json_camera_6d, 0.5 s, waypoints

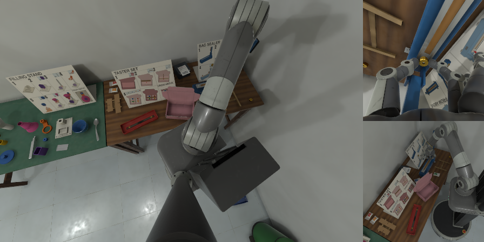R 342 -351 1007, 18 24 95, -61 -74 30, 22, tips 0 -23 175, 30 118 162, 0 22 177, -30 117 164. Camera 914, 0 -36 -93
{"arm": {"position": [0.342, -0.351, 1.007], "rotation": [-0.776, 0.631, -0.019, -0.606, -0.736, 0.301], "gripper": 0.022, "thumb": [0.000, -0.023, 0.175], "index": [0.030, 0.118, 0.162], "middle": [0.000, 0.022, 0.177], "ring": [-0.030, 0.117, 0.164]}}

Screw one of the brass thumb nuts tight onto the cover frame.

{"arm": {"position": [0.344, -0.352, 1.008], "rotation": [-0.927, 0.366, 0.085, -0.317, -0.883, 0.346], "gripper": 0.005, "thumb": [0.000, -0.014, 0.172], "index": [0.030, 0.102, 0.173], "middle": [0.000, 0.006, 0.171], "ring": [-0.030, 0.104, 0.172]}}
